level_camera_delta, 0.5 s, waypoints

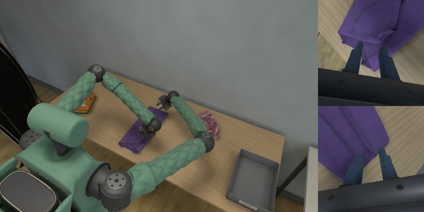R 12 1225 1248, -51 81 30, -52 -56 65, 29. L -112 1218 950, -46 85 26, 87 49 -4, 29. Base. Camera 1332, 1 70 72, 100 -1 0

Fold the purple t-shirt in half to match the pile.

R495480393471538496500 L446490502500463466500 B500500500
